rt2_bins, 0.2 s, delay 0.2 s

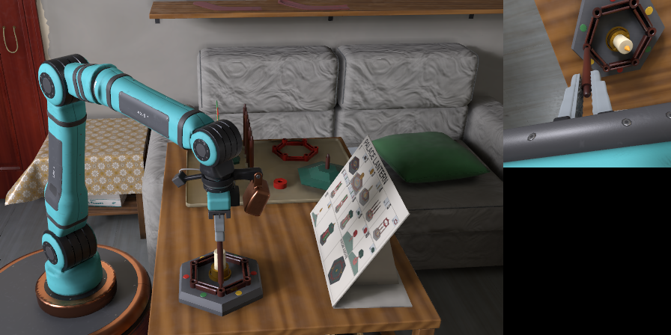R 656 -339 205, 1 0 -100, -29 96 0, 12. Base. Camera 944 -1379 931, -18 87 -46, 98 21 0

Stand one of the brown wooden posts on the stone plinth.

0 128 128 124 128 128 128 254 128 128 128
